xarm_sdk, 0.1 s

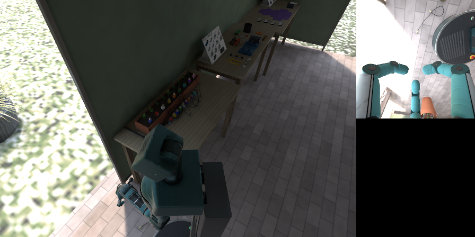R 376 -240 760, 9 6 -99, -59 81 0, 33, tips 0 -25 136, 21 12 136, -21 12 136. Base. Camera 10 319 2154, 0 -68 -73, -100 2 -1
arm.set_servo_cartesian([375.5, -239.8, 760.0, -179.9, 6.0, -144.2])
arm.set_gripper_position(191)
arm.move_thumb(0.0, -25.2, 136.2)
arm.move_index(21.5, 12.4, 136.1)
arm.move_middle(-21.3, 12.3, 136.3)
base.move(0.0, 0.0, 0.0)

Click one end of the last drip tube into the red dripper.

arm.set_servo_cartesian([375.5, -239.8, 740.0, -179.9, 6.0, -144.2])
arm.set_gripper_position(192)
arm.move_thumb(0.0, -25.7, 136.5)
arm.move_index(21.2, 11.9, 135.7)
arm.move_middle(-21.5, 12.4, 136.4)
